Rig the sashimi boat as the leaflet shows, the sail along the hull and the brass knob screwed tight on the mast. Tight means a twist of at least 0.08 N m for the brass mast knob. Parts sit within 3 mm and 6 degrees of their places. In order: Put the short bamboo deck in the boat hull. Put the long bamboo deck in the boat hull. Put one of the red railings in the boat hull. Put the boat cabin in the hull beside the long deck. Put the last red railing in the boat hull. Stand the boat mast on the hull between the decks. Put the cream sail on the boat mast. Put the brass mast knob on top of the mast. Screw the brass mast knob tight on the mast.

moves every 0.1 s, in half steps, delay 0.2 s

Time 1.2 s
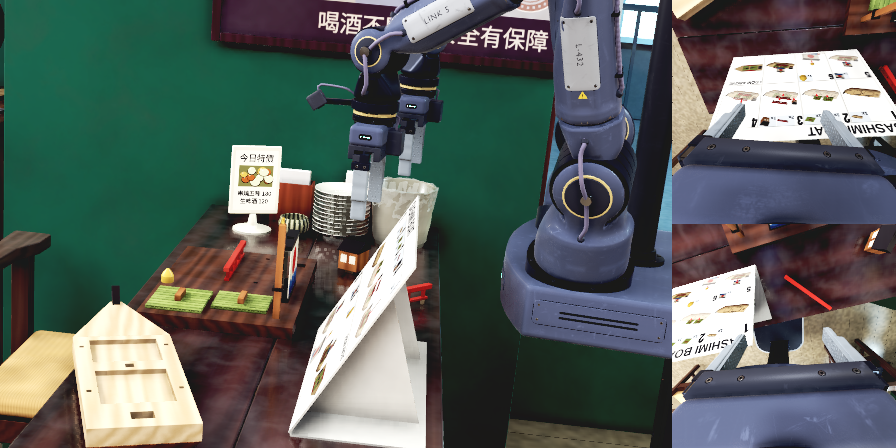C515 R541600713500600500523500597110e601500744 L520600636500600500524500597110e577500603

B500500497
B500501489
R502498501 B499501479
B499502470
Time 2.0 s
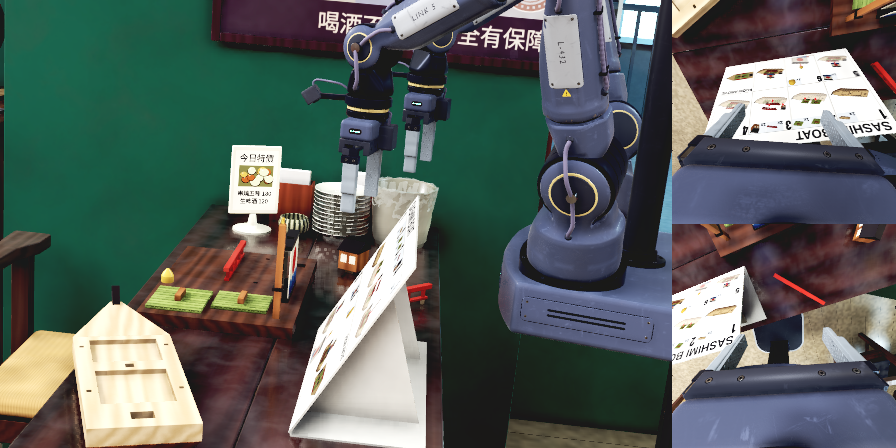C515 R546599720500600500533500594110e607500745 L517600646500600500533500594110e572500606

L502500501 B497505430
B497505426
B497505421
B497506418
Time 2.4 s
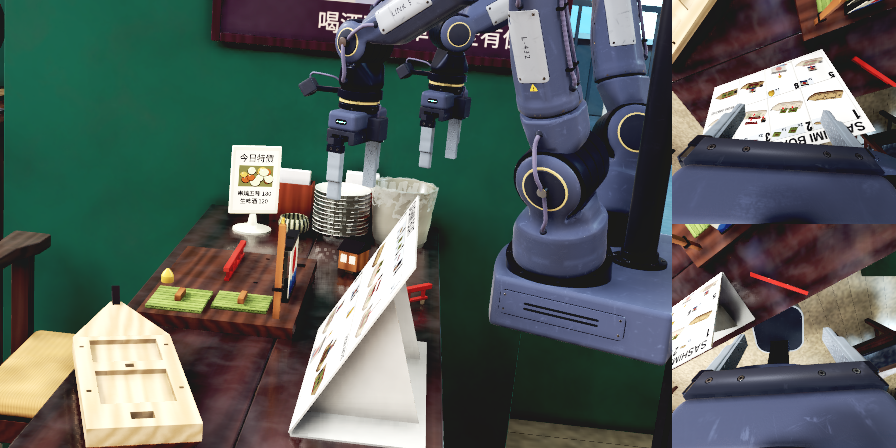C515 R557599732500600500550500587110e621500745 L515600664500600500550500587110e562500615

B497506416
B497506414
B497505416
B497506415
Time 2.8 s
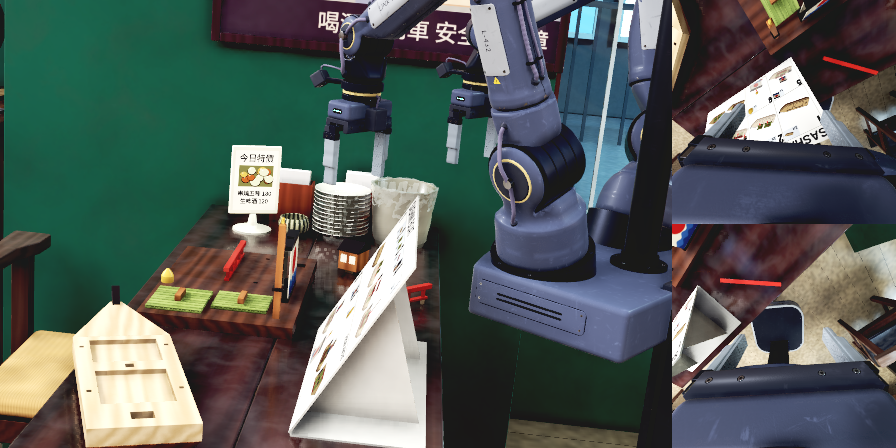C515 R574599744500600500569500572110e639500741 L517600688500600500569500572110e551500629

B497506417
B497506420
B498505426
B498504432
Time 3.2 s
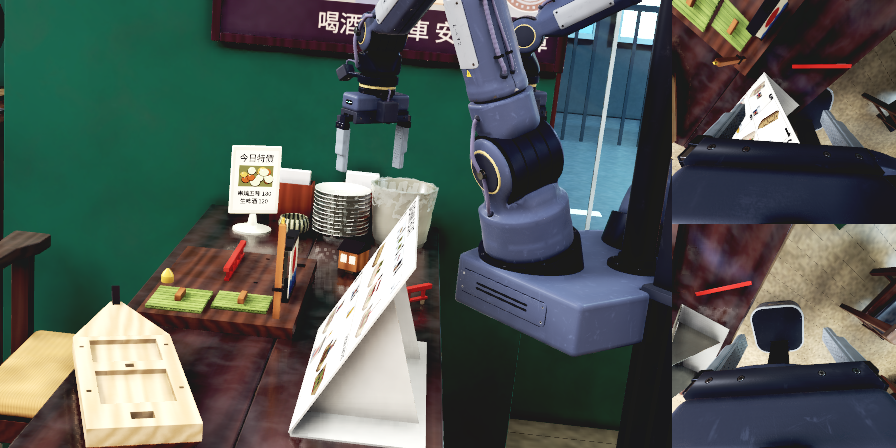C515 R596599752500600500586500551110e660500731 L526600714500600500586500551110e542500649

B498504437
B498504443
B498503452
B498502460
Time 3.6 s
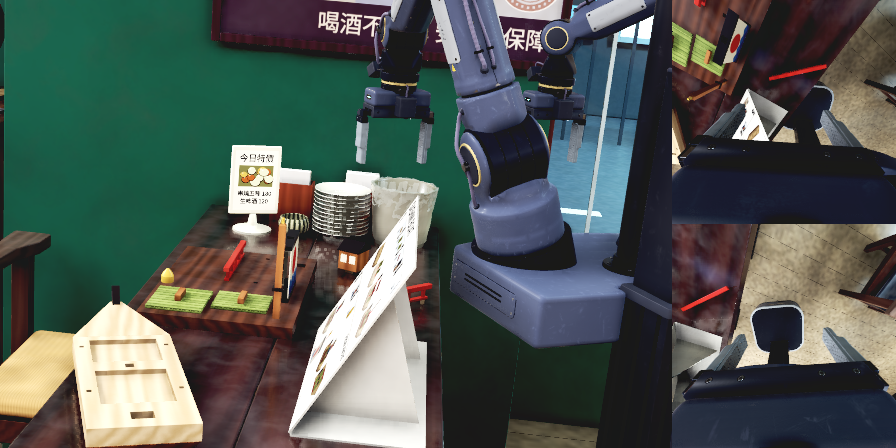C515 R612599754500600500594500534110e671500722 L536600730500600500594500534110e540500663

B499502469
B499502478
B499501488
hold
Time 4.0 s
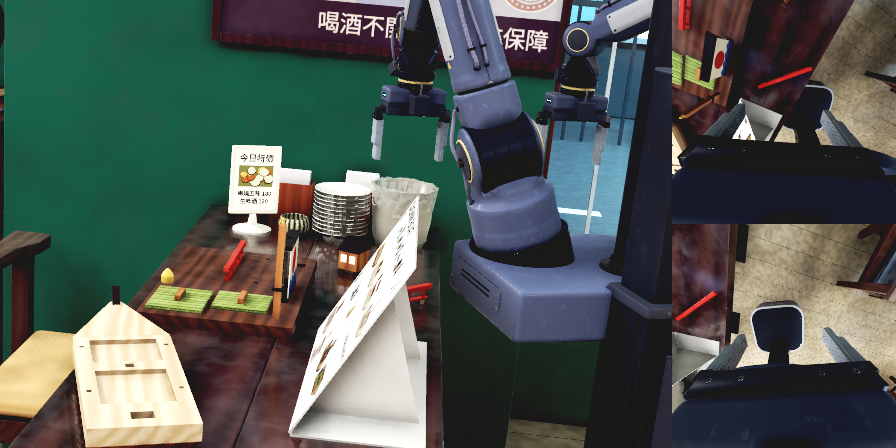C515 R620599754500600500597500526110e675500717 L542600736500600500597500526110e540500669

hold
hold
L481506492500502500460
L459514484500502500460
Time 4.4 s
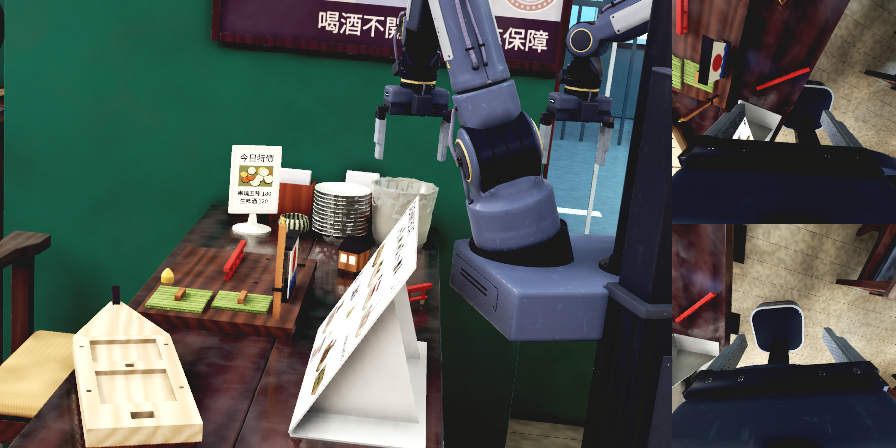C515 R621599754500600500597500525110e676500715 L543600737500600500597500524110e540500671

L432522472500504500460
L415528468500510500500
L400534461500512500460
L397538461502512501460
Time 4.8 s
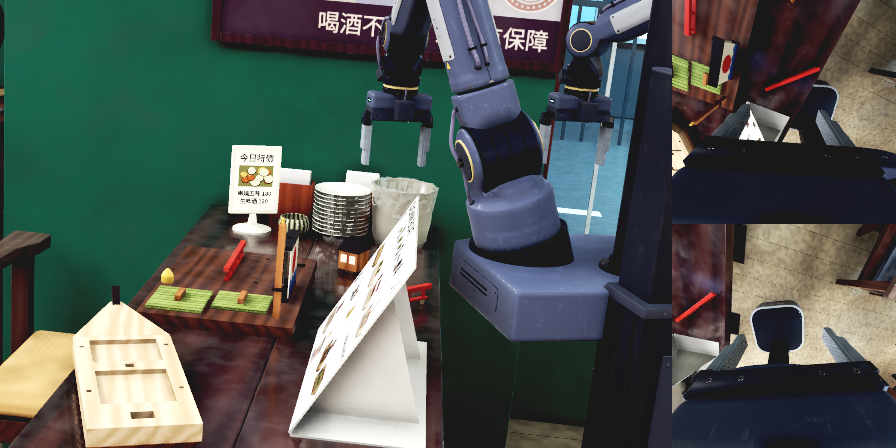C515 R621599754500600500597500525110e676500716 L531605733500600500598500521082e539501669

L397538461502512501473
L399540462499512502500
L399542462499510502500
L400546463502512501500
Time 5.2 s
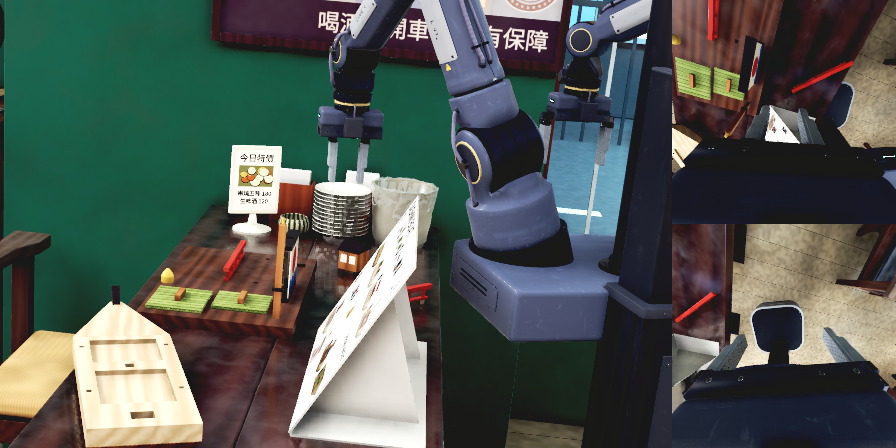C515 R621599754500600500597500525110e676500716 L512612726501600500599499513041e536502670

L403550463502512501500
L406556463499512502500
L413566467499512502500
L422576471502512501500
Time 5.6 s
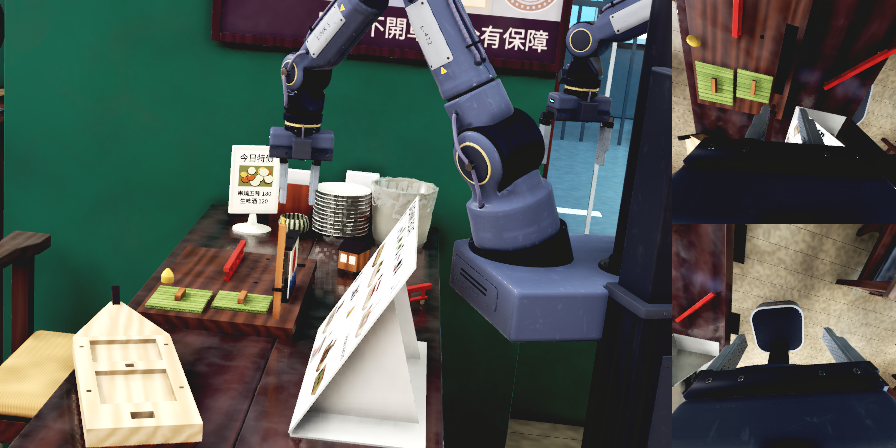C515 R621599754500600500597500525110e676500716 L488624718501600500600499504041e525509678

L437588476502512501500
L453594481502512501500
L469594487500510503500
L484582494500508503500
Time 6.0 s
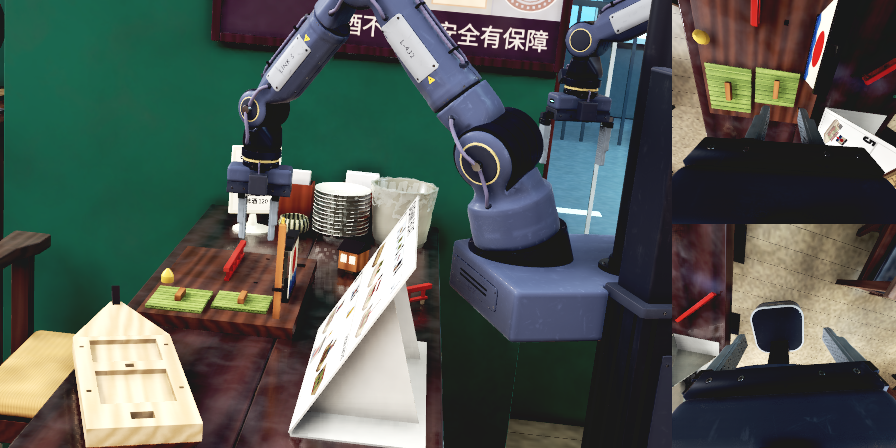C515 R621599754500600500597500525110e676500716 L474642712501600500600499495041e512522683

L495562496
L501540498
L501522498
L503512500
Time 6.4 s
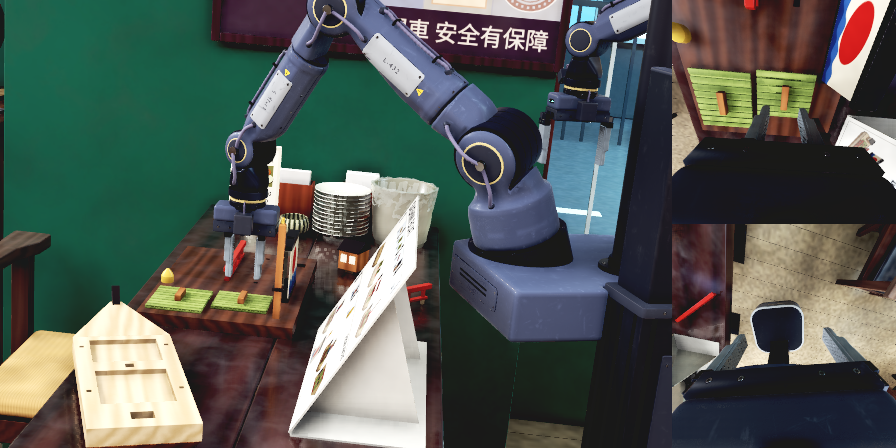C515 R621599754500600500597500525110e676500715 L472656711500600500600500491041e506530686

L501506498
hold
hold
L503496500
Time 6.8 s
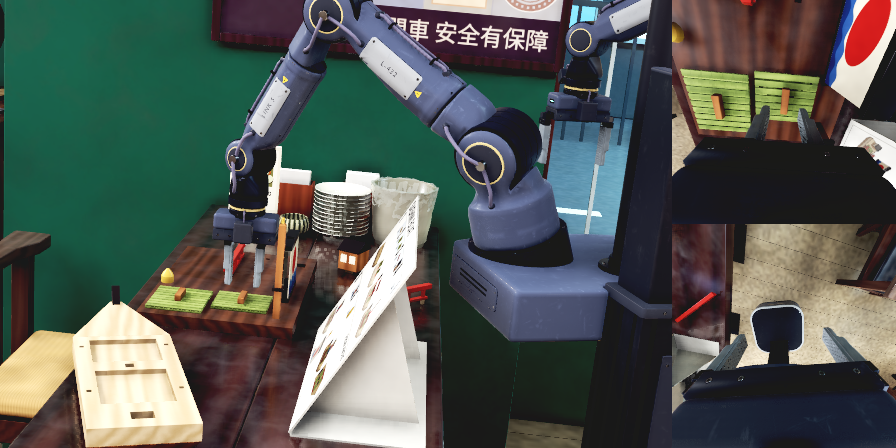C515 R621599754500600500597500525110e676500715 L472659711500600500600500491041e505532687

hold
hold
L503496500
L504494498
L504496498
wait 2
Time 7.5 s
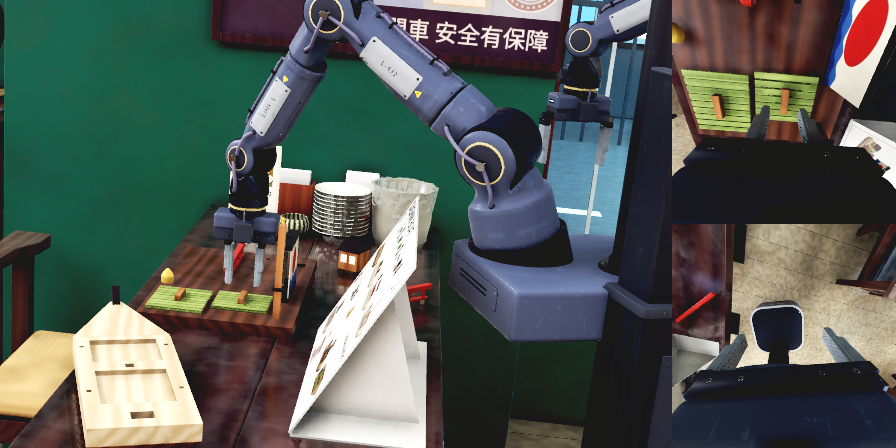C515 R621599754500600500597500525110e676500716 L472658711500600500600500491041e505532687

L501512498500502500500
L501526498
L503530500
L503526500500500500460
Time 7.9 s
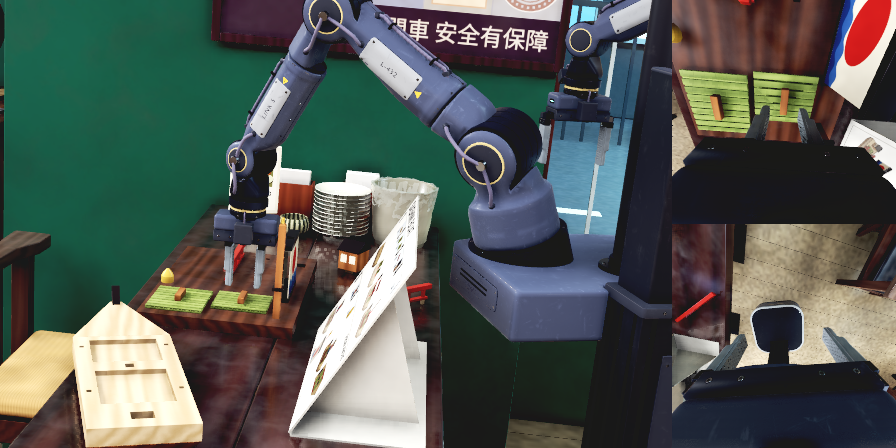C515 R621599754500600500597500525110e676500716 L472660711500600500600500491041e504533688

L501518498
L501510498
L501502498
hold
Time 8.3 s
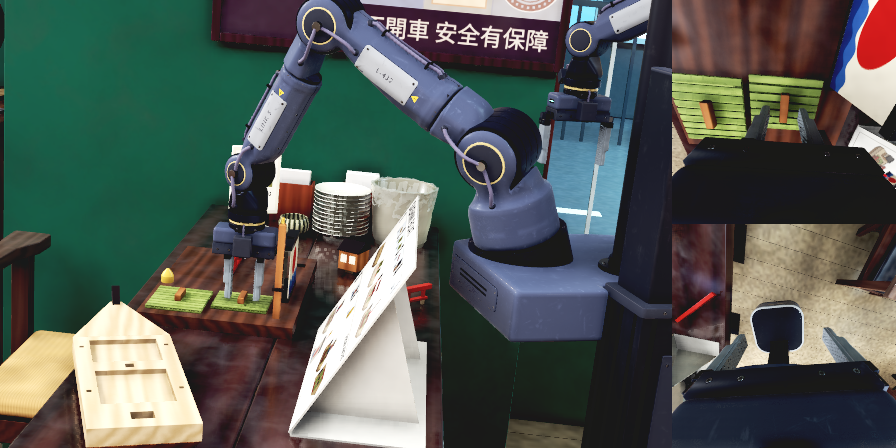C515 R621599754500600500597500525110e676500716 L472665712500600500600500491040e502537689

hold
hold
hold
L503498500
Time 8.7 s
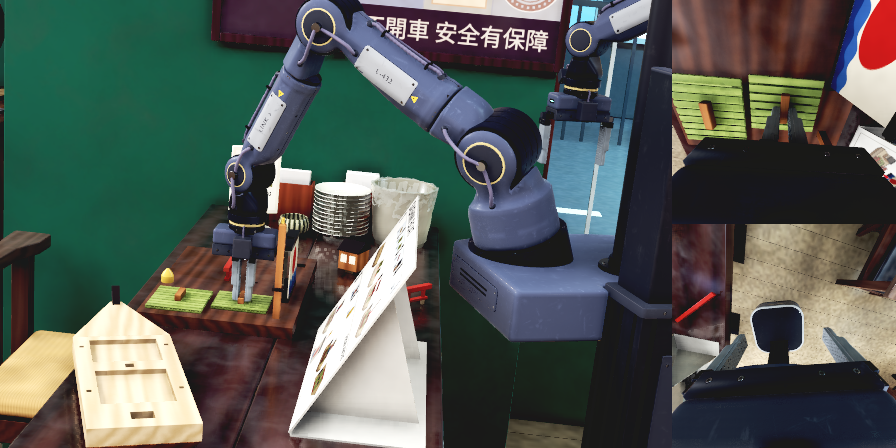C515 R621599754500600500597500525110e676500716 L472665712500600500600500491011e502538689

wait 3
L499480494
L494460485
L485448459502496501500
L474450431501490498500
L462456411501488498500
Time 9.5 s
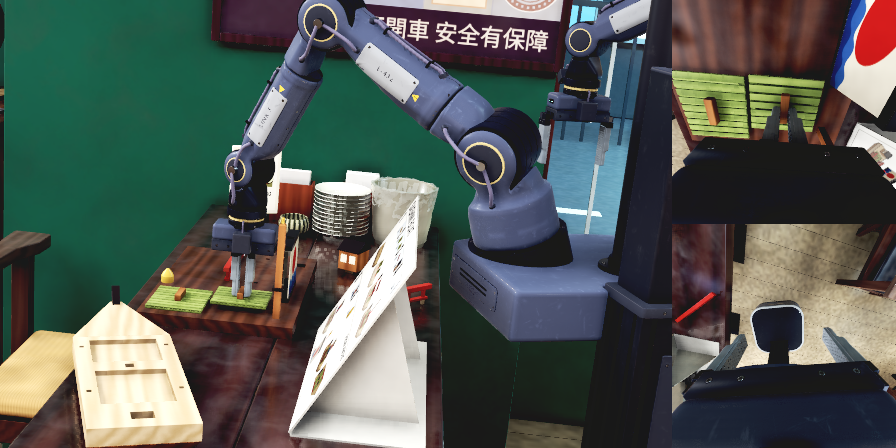C515 R621599754500600500597500525110e676500716 L471661710500600500600500491011e504533685

L460464407500488500500
L458470400499488502500
L460474401500488500500
L458474400500486500500
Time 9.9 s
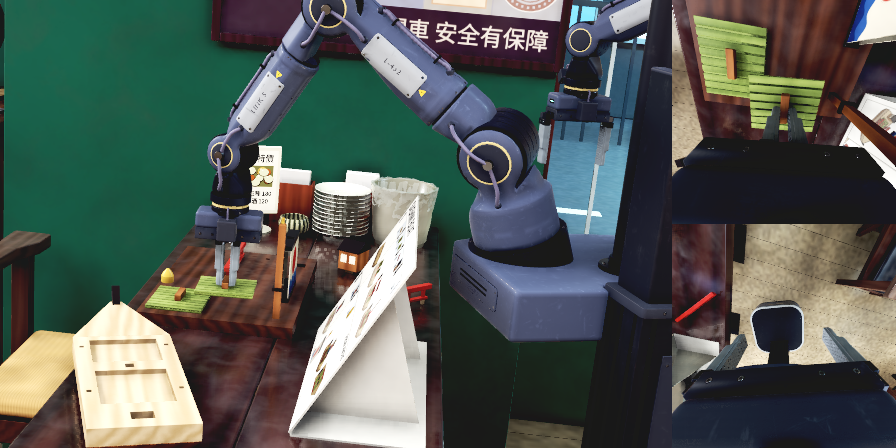C515 R621599754500600500597500525110e676500716 L463652692500600500600500499011e504528673

L460476401500486500500
L457476399499488502500
L458480400500488500500
L458480397500488500500
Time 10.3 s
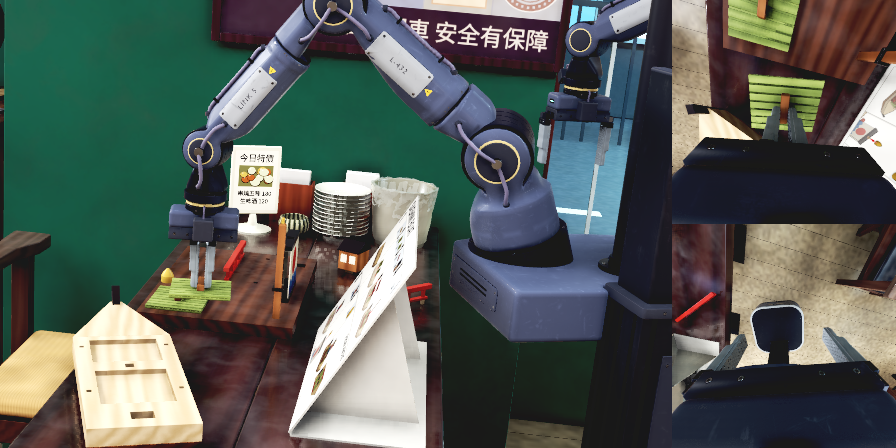C515 R621599754500600500597500525110e676500716 L454647671500600500600500509011e503528662

L457482396500488500500
L458486400499488502500
L460490401499486502500
L460496404500488500500
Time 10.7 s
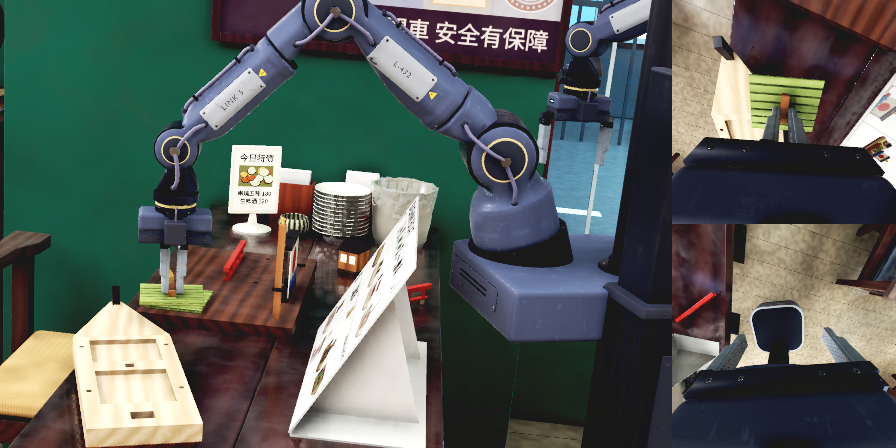C515 R621599754500600500597500525110e676500716 L445644650500600500599499517011e501531653

L462504405500488500500
L472522430
L483536457499496502500
L494536482499498502500
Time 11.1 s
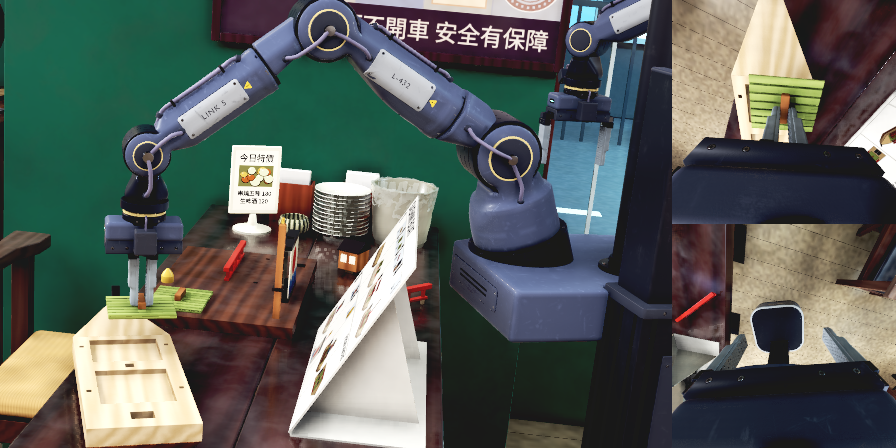C515 R621599754500600500597500525110e676500716 L437644630501600500597499526011e497540645

L499528494
L501518498
L503510500
L503504500
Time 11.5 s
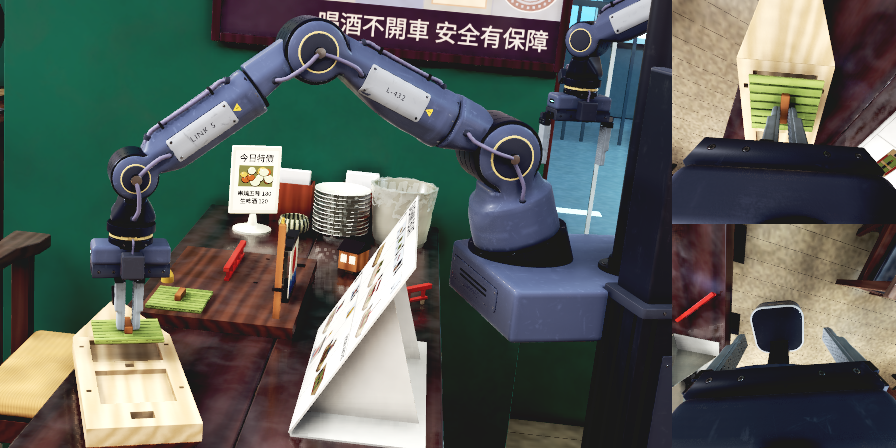C515 R621599754500600500597500525110e676500716 L435651627500600500596500527011e495545644

hold
hold
hold
hold
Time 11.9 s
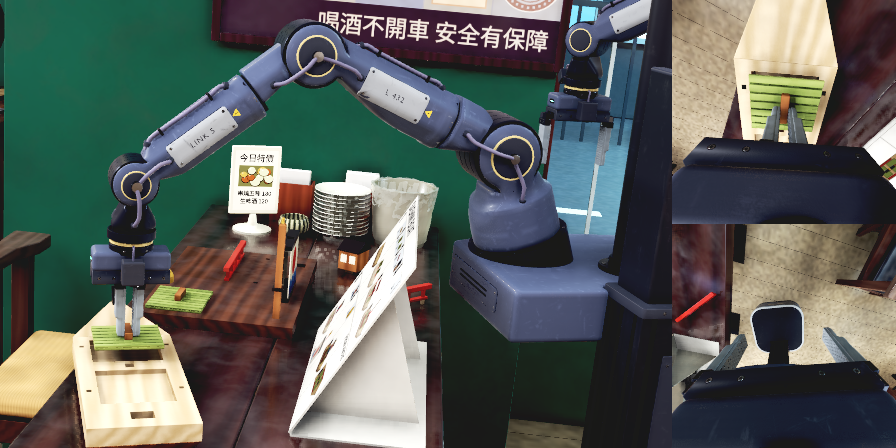C515 R621599754500600500597500525110e676500716 L435653627500600499596500527011e495545644

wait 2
L501500498
L498504499
L498508499502498501500
L501510498
L504510498
L503510500
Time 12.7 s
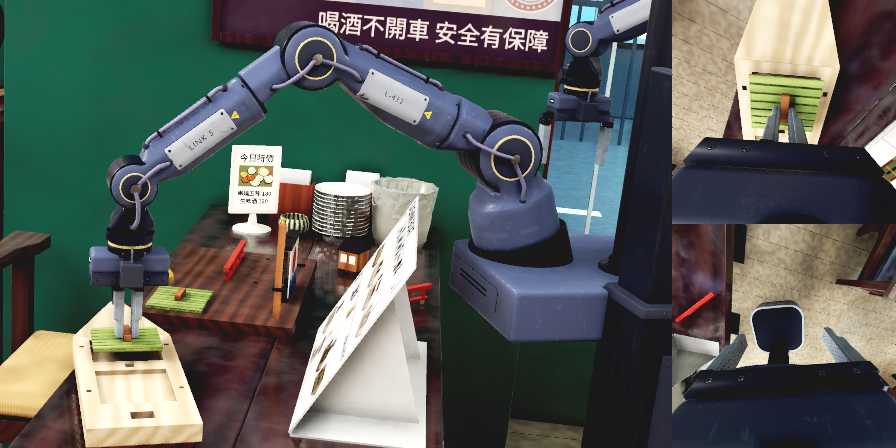C515 R621599754500600500597500525110e676500716 L435654627500600500596500527011e495547644

L501510498
L501510498
L501510498
L503510500
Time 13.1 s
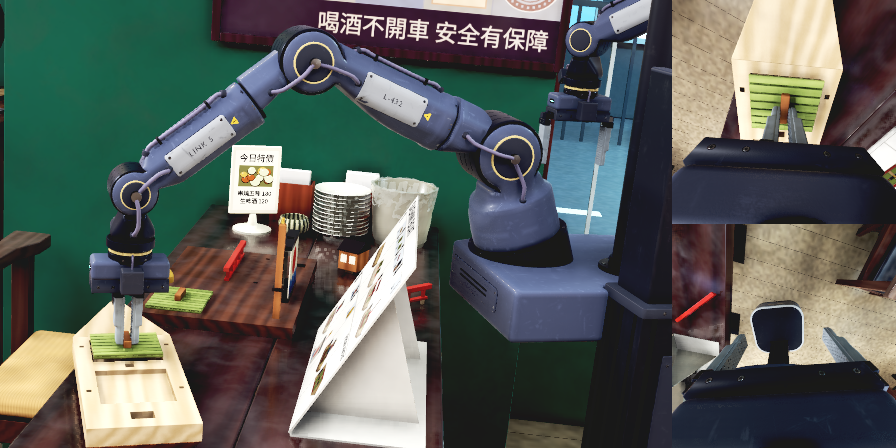C515 R621599754500600500597500525110e676500716 L435657627500600500596500528011e494549643

L503508500
hold
hold
L501498498
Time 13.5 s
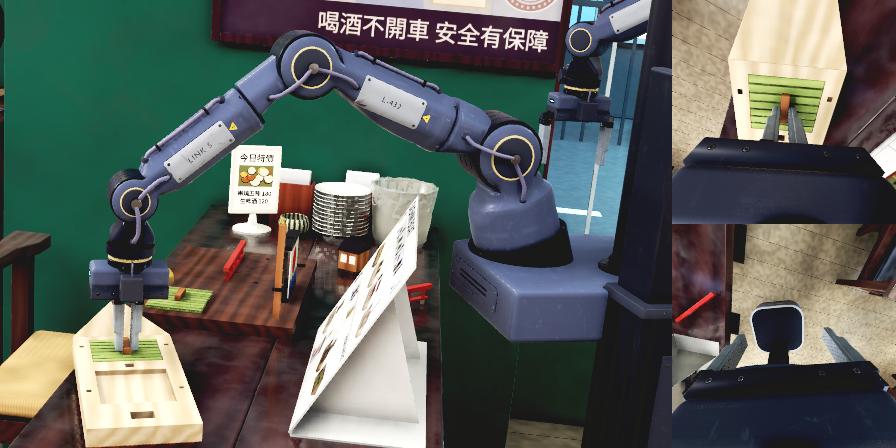C515 R621599754500600500597500525110e676500716 L435659627500600500596500528011e493550643

L501498498500500500516
hold
hold
hold
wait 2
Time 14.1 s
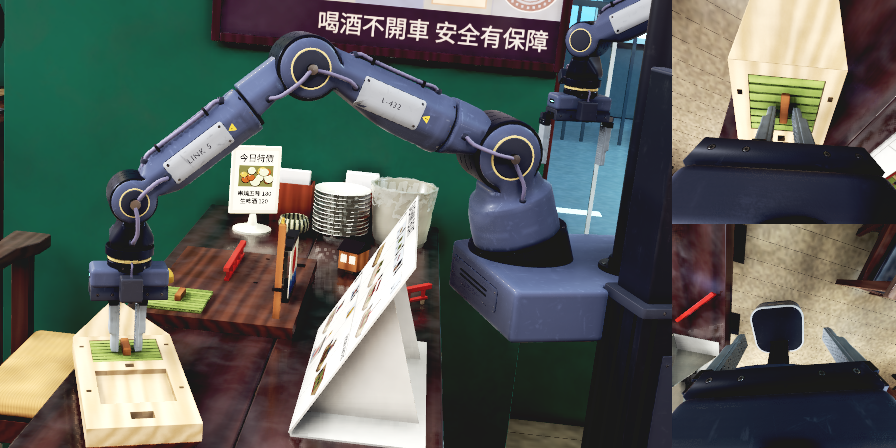C515 R621599754500600500597500525110e676500716 L435659627500600500596500528027e493550643

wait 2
L502478501
L504460508500502500513
L507452532500504500500
L510458560500508500500
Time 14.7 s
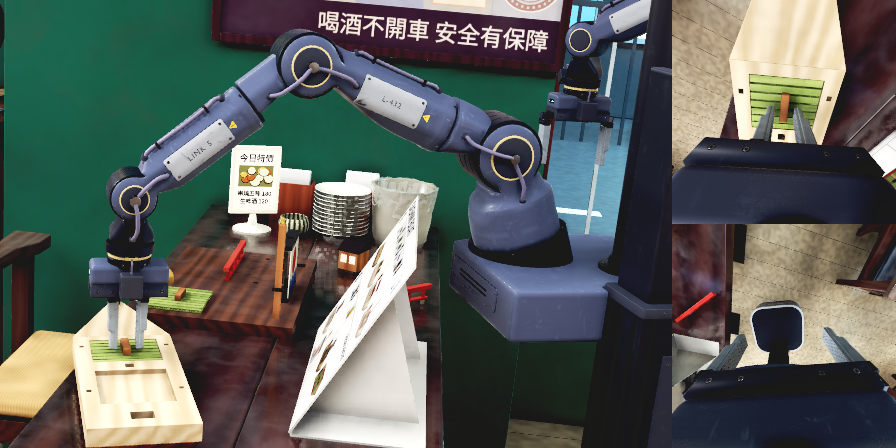C515 R621599754500600500597500525110e676500716 L435655627500600500596500527027e494547644

L511468587500512500500
L512480601500512500500
L514488608501514498500
L514492608501514498500
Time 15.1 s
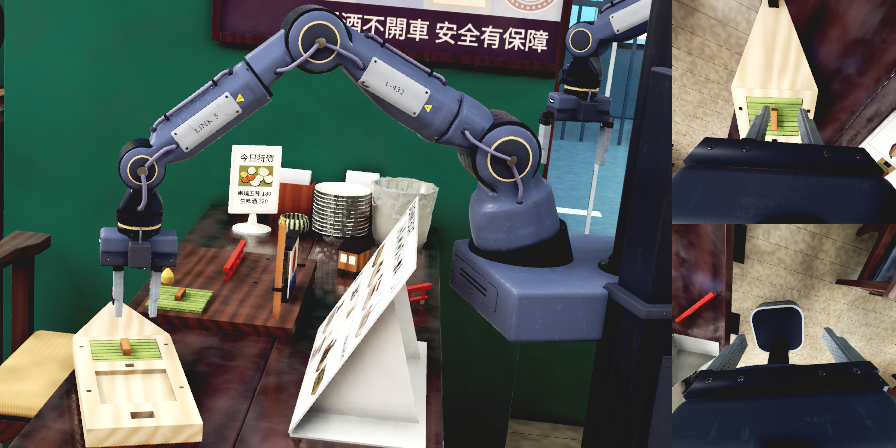C515 R621599754500600500597500525110e676500716 L437649644500600500598500520040e496539652

L515494609500514500500
L517496611502514501500
L515498609502514501500
L515500609500514500500
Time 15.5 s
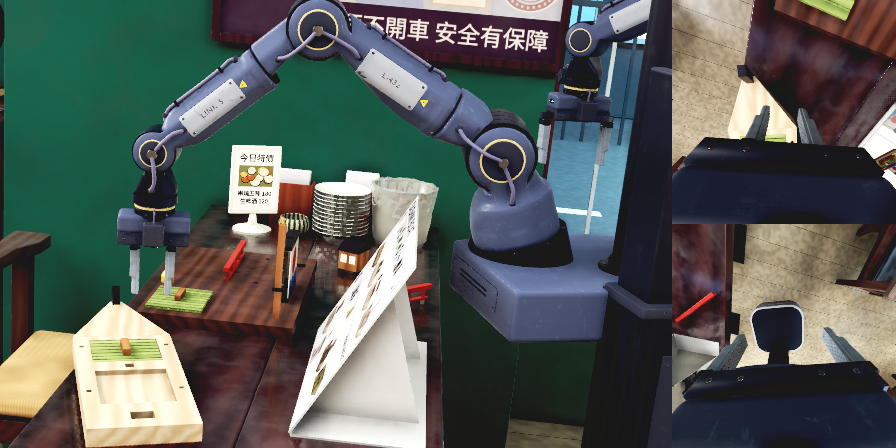C515 R621599754500600500597500525110e676500716 L439648667500600500599500510040e497536662

L514502611500514500500
L515506609500514500500
L515510607500514500500
L514514605500514500500
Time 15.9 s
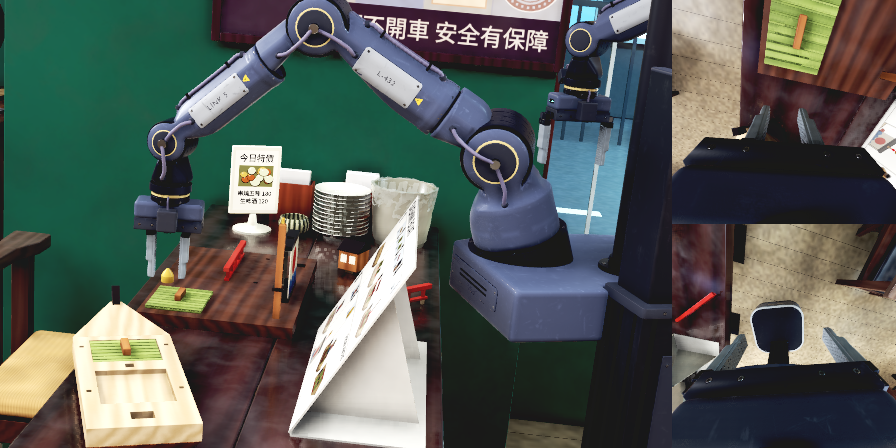C515 R621599754500600500597500525110e676500716 L442648687500600500600500502040e498536670

L511522587502512501500
L510530566503510500500
L508530538
L504524517
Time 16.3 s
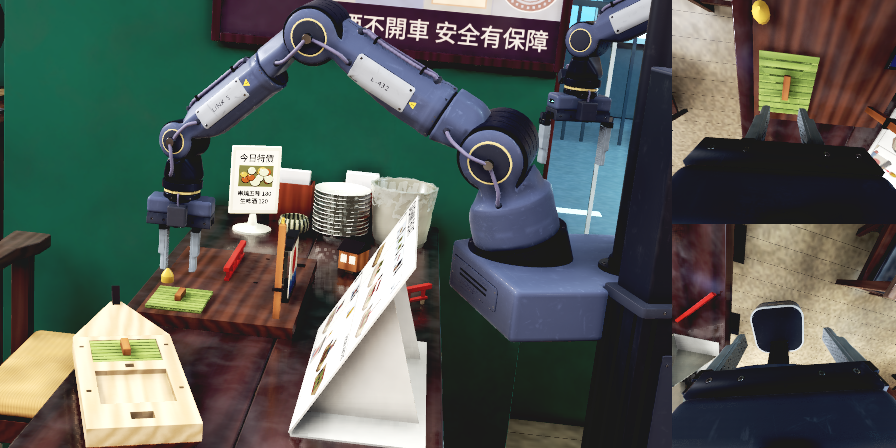C515 R621599754500600500597500525110e676500716 L444654708500600500600500491040e497543682

L503516505
L503510500
hold
L501500498
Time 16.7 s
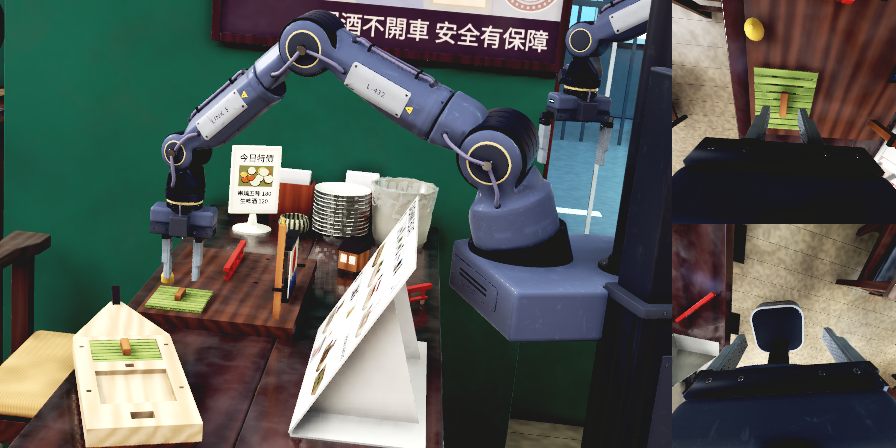C515 R621599754500600500597500525110e676500715 L444658711500600501600500491040e496546684

hold
hold
L501512498499500502500
L501524498
L504530498
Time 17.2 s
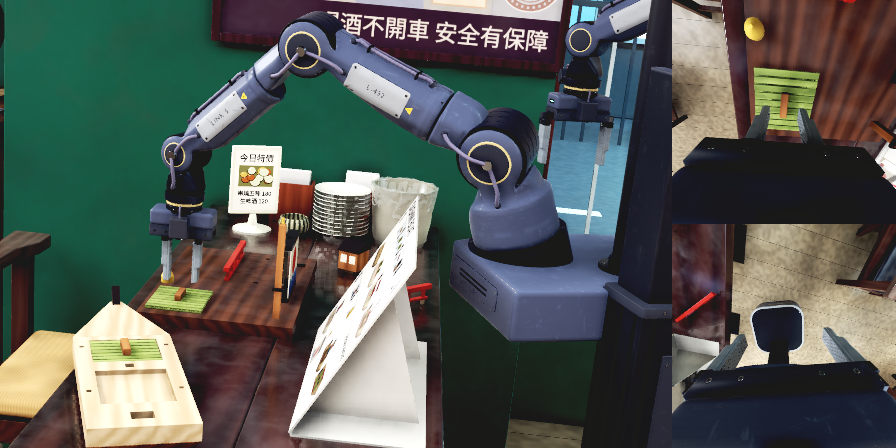C515 R621599754500600500597500525110e676500715 L444658711500600501600500491040e496546684

L503524497500500500460
L501516498
L503510500
hold
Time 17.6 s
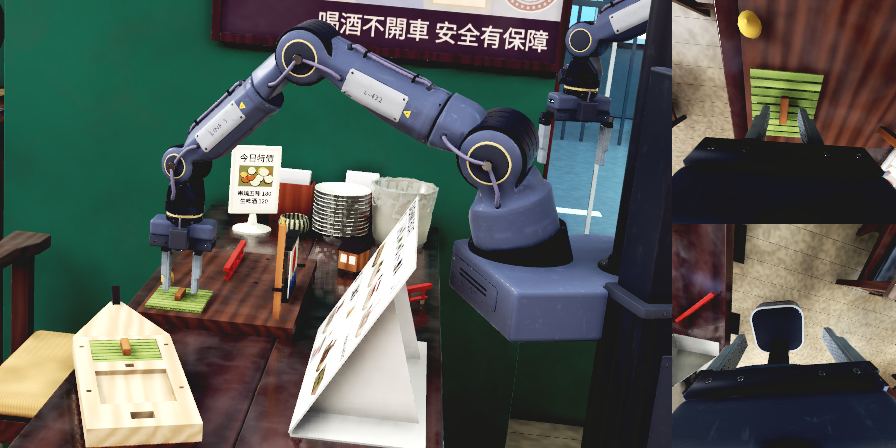C515 R621599754500600500597500525110e676500716 L444664711500600500600500491040e495550685

hold
hold
L501498498
hold
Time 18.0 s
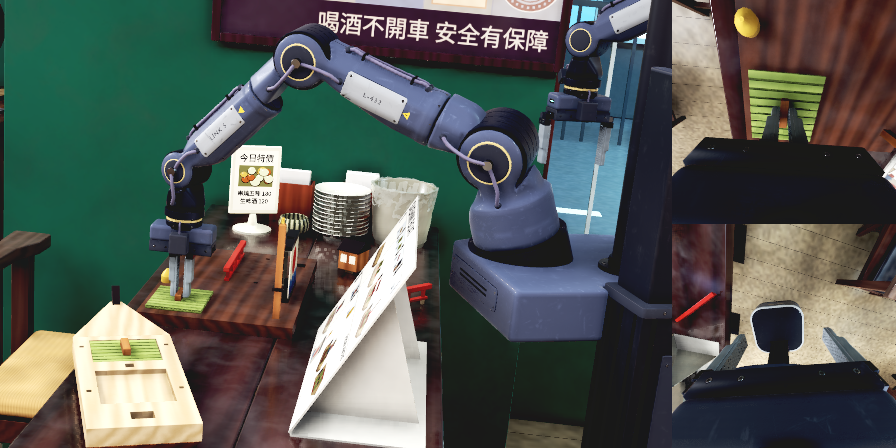C515 R621599754500600500597500525110e676500715 L444666711500600500600500491011e494551685

hold
L501478493
L501456483500498500500
L501440459500496500500
L502440432500492500500
L500444409500490500500
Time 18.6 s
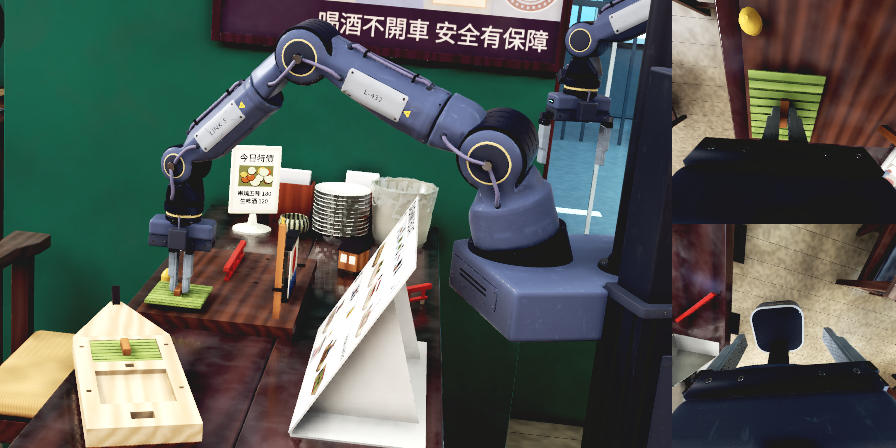C515 R621599754500600500597500525110e676500716 L444662709500600500600500491011e495548684

L501452402500490500500
L501460399500490500500
L500464393500490500500
L502468392500490500500
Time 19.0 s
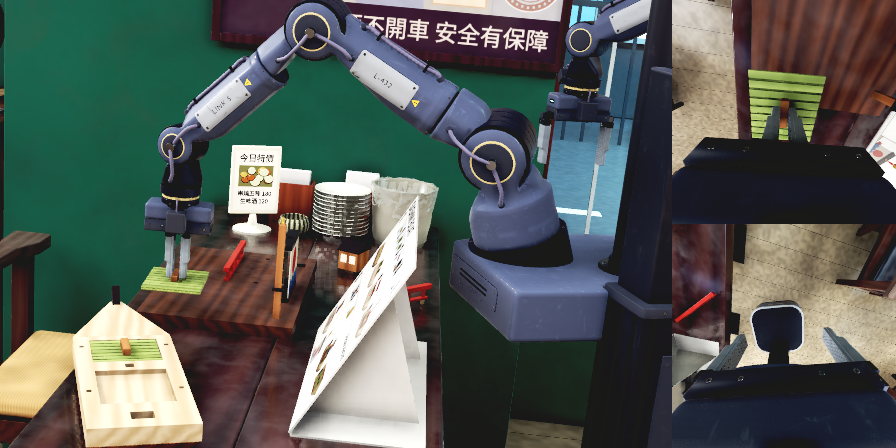C515 R621599754500600500597500525110e676500715 L444651693500600500600500497011e498537674

L502470392500490500500
L502474392500490500500
L501478389498490499500
L500480388498490499500
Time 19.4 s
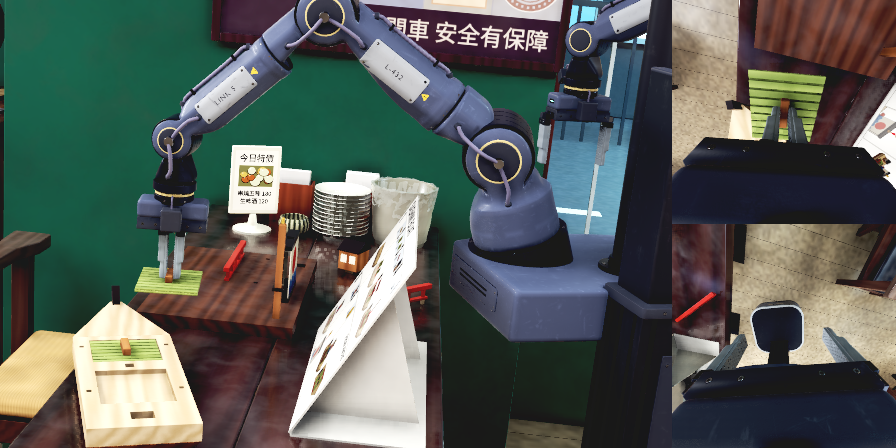C515 R621599754500600500597500525110e676500716 L444643668499600500600501505011e501530660

L501482389500490500500
L501484389500490500500
L500488391500490500500
L500492388500490500500
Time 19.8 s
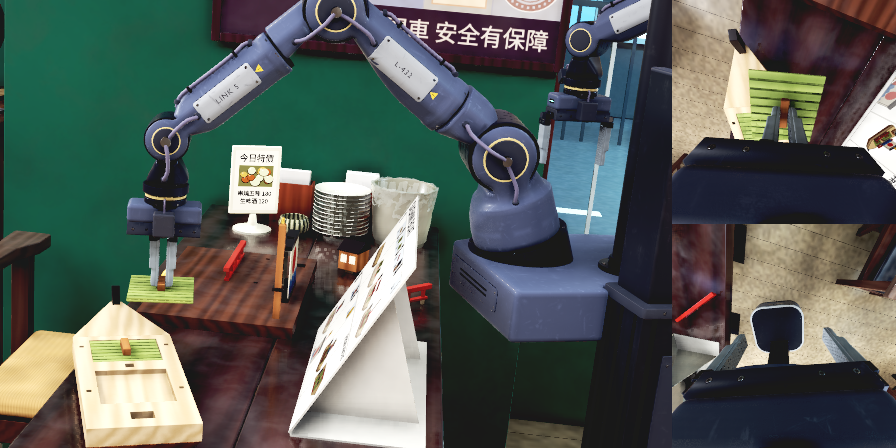C515 R621599754500600500597500525110e676500716 L444640648500600500599500512011e502529653

L500496388500490500500
L501502389499490502500
L501506389499490502500
L502516395500492500500
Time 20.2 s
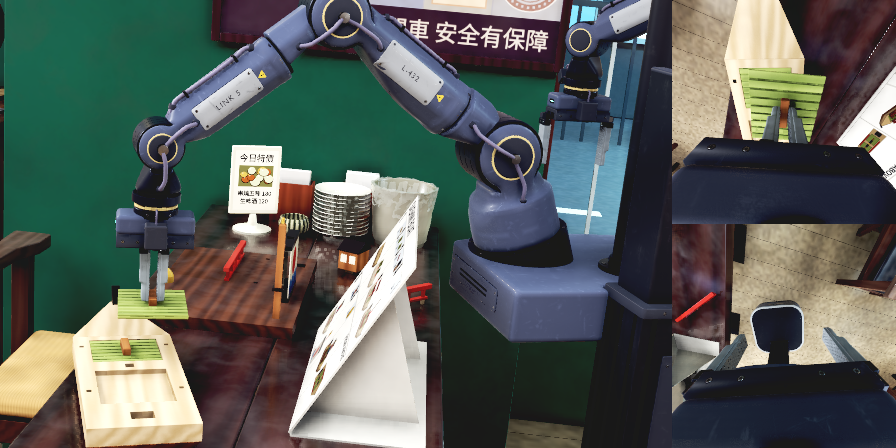C515 R621599754500600500597500525110e676500716 L444639622500600500598500520011e502533641

L501526402500492500500
L502540426499494502500
L501546452499494502500
L500542479
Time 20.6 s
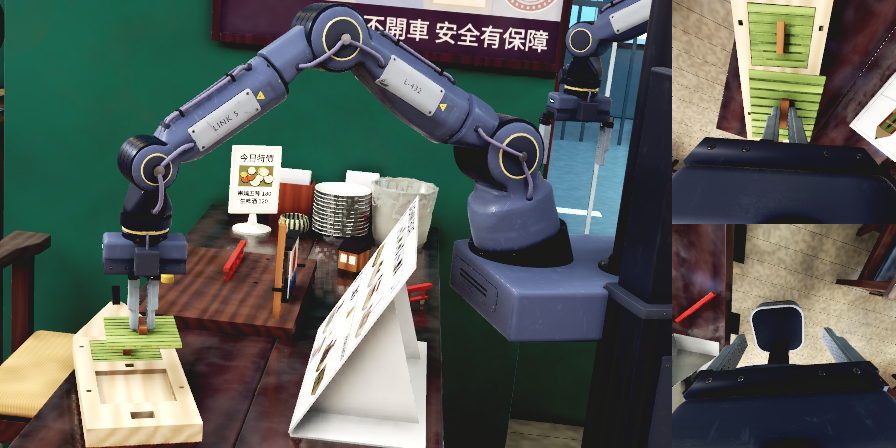C515 R621599754500600500597500525110e676500716 L444643601500600500597500526011e501542632

L501530493
L502518501
L502510501
hold
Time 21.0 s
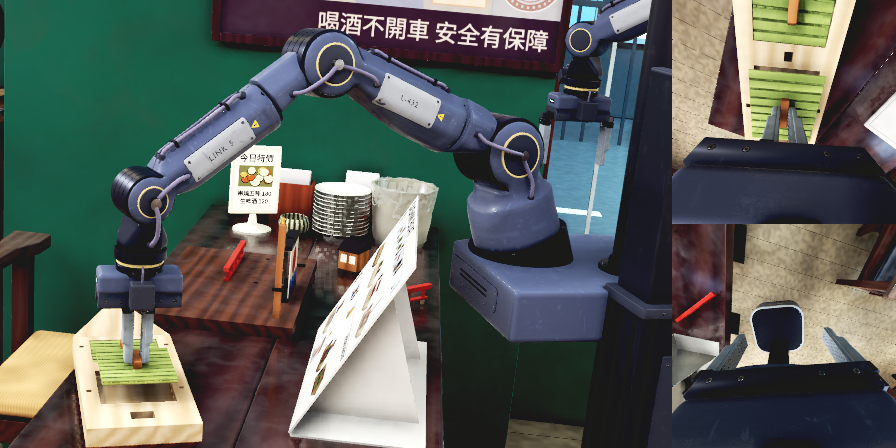C515 R621599754500600500597500525110e676500716 L444651597500600500596500528011e499547629

L501500498
hold
hold
hold
hold
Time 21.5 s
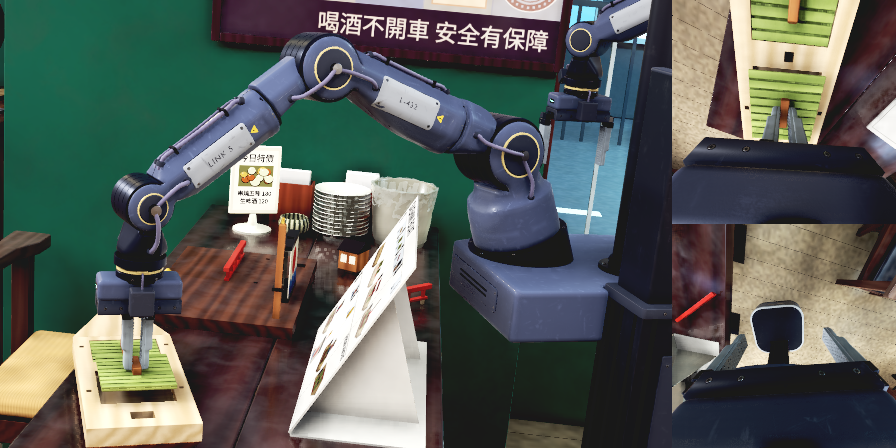C515 R621599754500600500597500525110e676500716 L443653597500600500596500528011e499548629

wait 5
L502498501
hold
hold
hold
L503502500
L502506501
L502510501
L502510501
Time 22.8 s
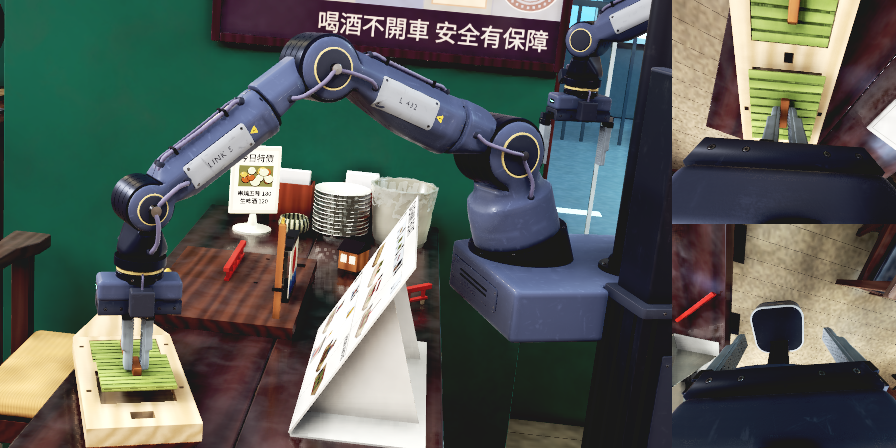C515 R621599754500600500597500525110e676500716 L443654597500600500596500528011e499549629

L503510500
L503508500
L501508498
L501510498
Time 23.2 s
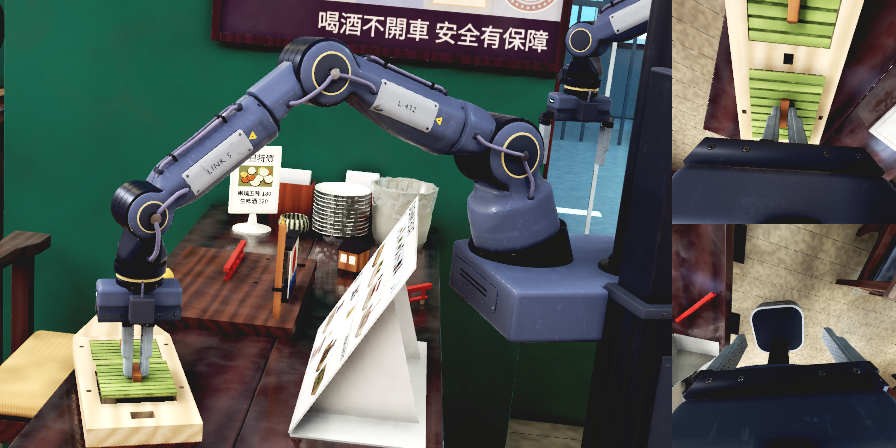C515 R621599754500600500597500525110e676500716 L443656597500600500596500528011e498550629

L501510498
L503510500
L502506501
L502502501
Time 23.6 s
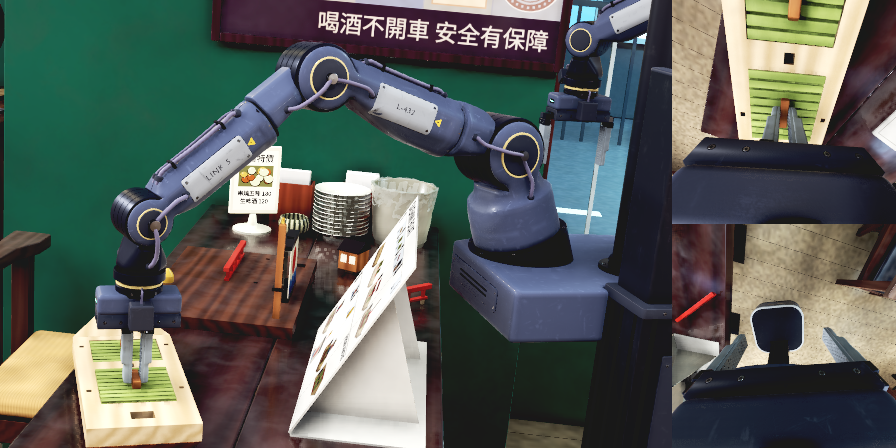C515 R621599754500600500597500525110e676500716 L443658597500600500596500528011e498552629

hold
hold
L503500500500500500516
hold
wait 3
